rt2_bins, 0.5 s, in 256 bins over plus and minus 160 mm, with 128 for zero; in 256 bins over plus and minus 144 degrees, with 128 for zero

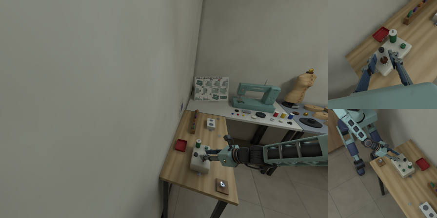R 522 84 119, 40 61 -69, 83 -55 0, 43. Camera 5 164 703, 81 28 -52, 32 -95 0

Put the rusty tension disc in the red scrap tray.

0 127 128 112 128 128 128 174
